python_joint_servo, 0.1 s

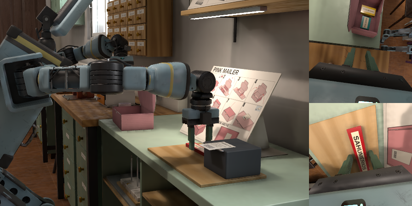R joints 133 57 -105 68 -83 86 -84, 591 -492 29, 0 -1 -100, 100 7 -1, 49. L joints 137 59 -87 99 -58 84 -49, 509 244 176, -1 -50 -87, -100 3 0, 32. Torso joints 317. Base. Camera 69 -1664 362, 30 94 -15, 95 -30 0
right.servo_j([2.314, 0.987, -1.833, 1.181, -1.449, 1.500, -1.463])
right.gripper.move(0.049)
left.servo_j([2.384, 1.033, -1.512, 1.731, -1.007, 1.464, -0.848])
left.gripper.move(0.032)
torso.move(0.317)
base.move(0.000, 0.000, 0.000)

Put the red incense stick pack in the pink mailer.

right.servo_j([2.303, 0.988, -1.833, 1.182, -1.451, 1.488, -1.462])
